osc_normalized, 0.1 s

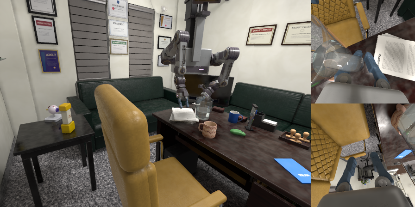R 370 -158 242, 40 12 -91, -27 96 1, 34. L 231 10 221, 8 -69 -72, -96 15 -24, 5. Base. Camera 1292 -522 578, -93 17 -32, 16 99 4

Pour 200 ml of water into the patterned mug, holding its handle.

[0.000, 0.000, 0.000, 0.000, 0.000, 0.000, 0.06, 0.000, 0.000, 0.000, 0.000, 0.000, 0.000, 0.99, -0.139, 0.084, 0.014]
